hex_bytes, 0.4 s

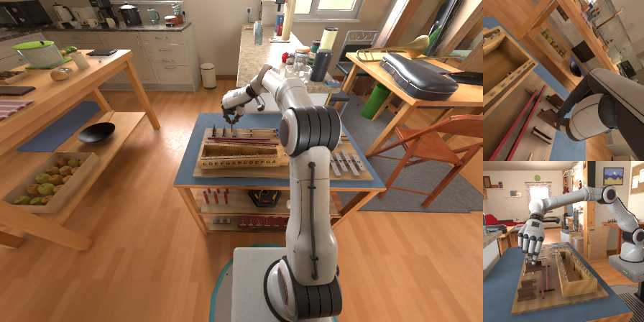R -50 495 732, -9 96 25, -99 -11 6, 0, tips 22 57 176, 24 77 178, 9 63 94, -14 58 83, -30 58 75. Base. Head 0 48. Camera 1349, 0 74 67, 100 0 0

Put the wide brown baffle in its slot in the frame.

BA59195947FB8567FBFFF80080080080080080080180E7DF80581B7DC7F880E7DB800800800800800
